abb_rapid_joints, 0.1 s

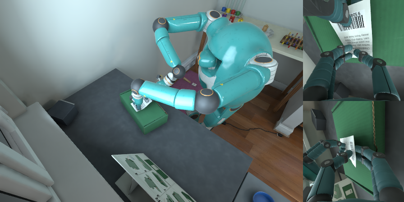R joints 104 25 -97 106 42 -82 -74, 499 47 109, 71 1 -71, -70 -16 -70, 3, tips 0 -11 146, 12 8 147, -12 9 146. L joints 95 43 -86 72 108 -61 -42, 575 64 95, 4 -34 -94, -9 93 -35, 2, tips 0 9 144, 12 -10 146, -12 -10 146. Torso joints 469. Base. Camera 632 664 838, -15 -62 -77, -97 23 1
T_ROB_R: MoveAbsJ [103.7,25.1,-96.7,106.4,42.4,-81.7,-73.8], vmax, fine, tool0;
T_ROB_R: g_MoveTo 2.7;
T_ROB_R: Set_thumb [0.0,-10.8,145.5];
T_ROB_R: Set_index [11.5,8.5,146.8];
T_ROB_R: Set_middle [-11.5,9.5,146.0];
T_ROB_L: MoveAbsJ [94.7,43.5,-85.5,72.0,108.3,-60.8,-41.7], vmax, fine, tool0;
T_ROB_L: g_MoveTo 1.7;
T_ROB_L: Set_thumb [0.0,8.6,144.4];
T_ROB_L: Set_index [11.5,-10.4,146.3];
T_ROB_L: Set_middle [-11.5,-10.0,146.5];
Set_torso [469.1];
Set_base [0.0,0.0,0.0];

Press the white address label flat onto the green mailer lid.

T_ROB_R: MoveAbsJ [103.9,25.2,-96.6,106.5,42.5,-81.8,-73.9], vmax, fine, tool0;
T_ROB_R: g_MoveTo 23.1;
T_ROB_R: Set_thumb [0.0,-19.5,145.5];
T_ROB_R: Set_index [11.5,23.5,145.8];
T_ROB_R: Set_middle [-11.5,19.3,146.0];
T_ROB_L: MoveAbsJ [94.3,43.1,-85.7,71.7,108.3,-60.7,-41.9], vmax, fine, tool0;
T_ROB_L: g_MoveTo 14.2;
T_ROB_L: Set_thumb [0.0,21.5,149.3];
T_ROB_L: Set_index [11.5,-10.6,145.9];
T_ROB_L: Set_middle [-11.5,-9.4,146.8];
Set_base [0.0,0.1,0.0];
